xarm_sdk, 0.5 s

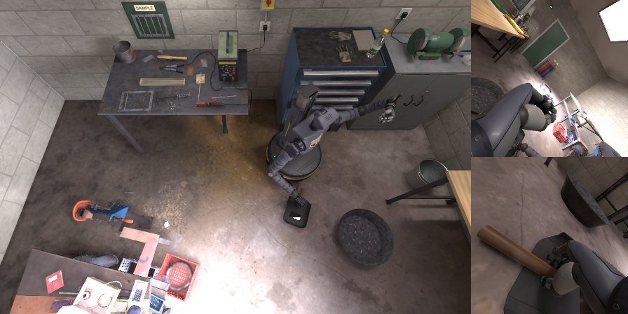R 387 -237 26, 3 -5 -100, 87 49 0, 21, tips 16 28 124, 23 63 126, 4 65 125, -13 65 122, -28 60 109. L 332 315 923, -29 -96 0, -96 29 0, 0, tips 14 -41 124, 22 -51 126, 4 -50 125, -13 -51 122, -28 -53 110. Base. Camera 421 -1047 2280, -33 25 -91, 62 79 -1
right.set_servo_cartesian([387.2, -237.3, 25.7, 179.8, 3.2, 119.1])
right.set_gripper_position(189)
right.move_thumb(15.6, 27.6, 124.1)
right.move_index(22.6, 63.3, 125.7)
right.move_middle(3.6, 64.7, 124.8)
right.move_ring(-12.7, 65.3, 121.7)
right.move_little(-27.9, 60.5, 109.2)
left.set_servo_cartesian([331.6, 314.8, 923.3, 18.3, -89.8, 55.0])
left.set_gripper_position(0)
left.move_thumb(14.5, -41.3, 124.0)
left.move_index(21.5, -51.1, 125.5)
left.move_middle(4.1, -50.1, 125.2)
left.move_ring(-12.6, -50.8, 121.8)
left.move_little(-28.1, -52.8, 109.6)
base.move(0.0, 0.0, 0.0)

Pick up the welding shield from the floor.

right.set_servo_cartesian([387.0, -237.1, 25.9, 179.8, 3.1, 119.0])
right.set_gripper_position(250)
right.move_thumb(15.6, 23.6, 124.3)
right.move_index(23.4, 67.1, 125.8)
right.move_middle(3.9, 68.3, 125.0)
right.move_ring(-12.5, 69.8, 122.0)
right.move_little(-26.8, 62.9, 109.4)
left.set_servo_cartesian([331.6, 314.8, 923.3, 16.7, -89.8, 56.6])
left.set_gripper_position(2)
left.move_thumb(14.7, -44.3, 123.1)
left.move_index(21.3, -48.9, 124.6)
left.move_middle(4.2, -49.6, 124.9)
left.move_ring(-12.6, -51.3, 121.7)
left.move_little(-28.0, -53.5, 109.6)
